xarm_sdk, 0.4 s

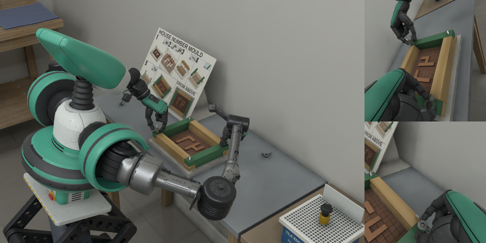R 564 -111 77, -14 38 -92, 91 41 3, 11, tips 16 29 125, 15 65 126, 7 43 71, -10 42 62, -22 40 57. L 408 103 79, -1 0 -100, -65 76 1, 11, tips 15 -28 125, 15 -65 126, 7 -44 68, -10 -41 62, -22 -40 56. Base. Camera -400 -1175 1089, 49 68 -55, 81 -59 0
right.set_servo_cartesian([564.5, -111.5, 76.8, 178.1, -23.6, 115.1])
right.set_gripper_position(93)
right.move_thumb(15.5, 28.5, 124.6)
right.move_index(15.4, 65.4, 126.0)
right.move_middle(6.8, 42.6, 71.3)
right.move_ring(-10.3, 41.6, 61.7)
right.move_little(-22.0, 40.3, 57.1)
left.set_servo_cartesian([407.6, 102.9, 78.6, 179.6, -0.1, -139.7])
left.set_gripper_position(101)
left.move_thumb(15.2, -28.2, 124.6)
left.move_index(14.8, -65.3, 126.0)
left.move_middle(6.5, -44.1, 68.1)
left.move_ring(-9.8, -40.7, 61.5)
left.move_little(-22.0, -40.3, 55.9)
base.move(0.0, 0.0, 0.0)

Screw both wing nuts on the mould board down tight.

right.set_servo_cartesian([564.9, -110.2, 79.2, 182.9, -10.1, 114.3])
right.set_gripper_position(88)
right.move_thumb(15.7, 28.3, 124.5)
right.move_index(15.4, 64.4, 125.0)
right.move_middle(5.8, 42.6, 73.2)
right.move_ring(-10.3, 41.6, 64.7)
right.move_little(-21.1, 40.2, 58.5)
left.set_servo_cartesian([406.8, 102.8, 84.0, 174.0, -0.1, -169.5])
left.set_gripper_position(90)
left.move_thumb(15.4, -27.9, 124.6)
left.move_index(14.5, -64.9, 125.9)
left.move_middle(6.6, -42.8, 73.2)
left.move_ring(-9.8, -40.8, 64.8)
left.move_little(-21.0, -39.1, 58.8)
base.move(0.1, 0.0, 0.0)
